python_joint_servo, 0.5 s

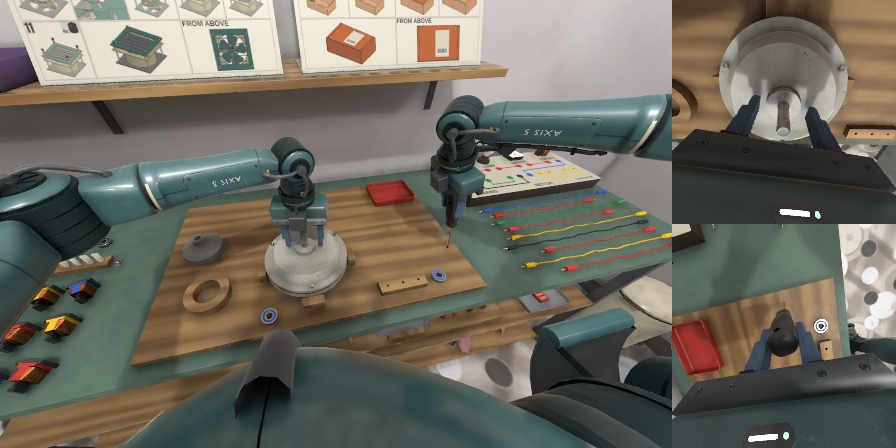R joints 116 59 -120 106 -93 92 -47, 442 -370 180, -1 -31 -95, -100 0 1, 33. L joints 88 9 -93 82 -92 86 -119, 467 -22 119, 0 0 -100, -20 -98 0, 64. Torso joints 386. Base. Camera 109 -18 517, 70 -16 -70, -22 -98 0
right.servo_j([2.024, 1.038, -2.096, 1.842, -1.615, 1.608, -0.828])
right.gripper.move(0.033)
left.servo_j([1.530, 0.160, -1.625, 1.427, -1.603, 1.503, -2.079])
left.gripper.move(0.064)
torso.move(0.386)
base.move(0.000, 0.000, 0.000)

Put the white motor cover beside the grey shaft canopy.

right.servo_j([1.956, 1.030, -2.049, 1.845, -1.543, 1.505, -0.802])
right.gripper.move(0.029)
left.servo_j([1.518, 0.157, -1.633, 1.421, -1.611, 1.493, -2.081])
